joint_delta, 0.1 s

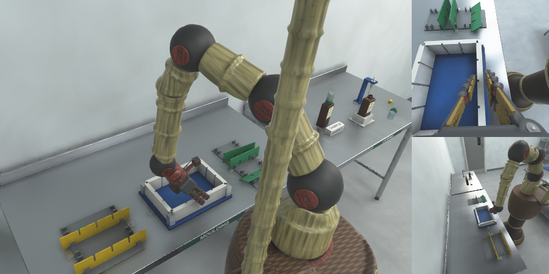R joints -31 37 27 109 -60 38 -11, 449 81 80, 10 -56 -82, -98 -19 0, 27. Torso joints 424. Base. Camera -391 543 1052, 70 -39 -59, -44 -89 6

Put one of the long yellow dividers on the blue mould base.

R498463473525558523454500 B500500500
